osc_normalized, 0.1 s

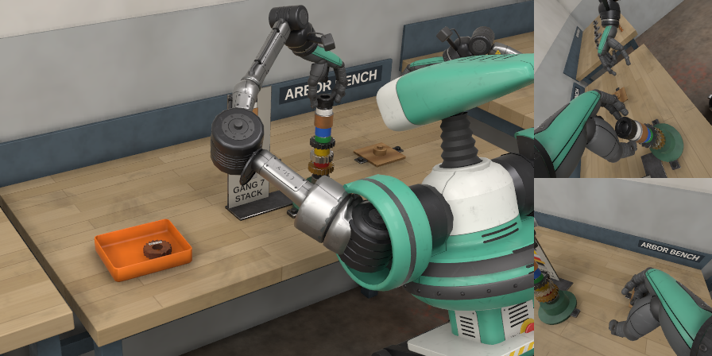R 539 -235 223, 0 49 -87, 100 1 0, 32, tips 15 14 124, 15 79 125, 7 43 74, -10 40 66, -22 39 60. L 549 -2 276, 1 1 -100, -11 99 1, 46, tips 15 -16 124, 24 -76 125, 6 -77 125, -10 -42 58, -22 -41 53. Base. Camera -769 1017 957, 74 -49 -47, -54 -84 2

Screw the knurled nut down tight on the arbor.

[0.000, 0.000, 0.000, 0.000, 0.000, 0.000, 0.32, 0.000, 0.000, 0.000, 0.000, 0.000, 0.000, 0.000, 0.000, 0.000, 0.000, 0.000, 0.000, 0.000, 0.000, 0.000, 0.003, -0.002, 0.001, 0.000, -0.001, 0.317, -0.01, 0.000, 0.000, 0.000, 0.000, 0.000, 0.000, 0.000, 0.000, 0.000, 0.000, 0.000, -0.006, -0.007, -0.004, -0.002, 0.000, 0.000, 0.000]
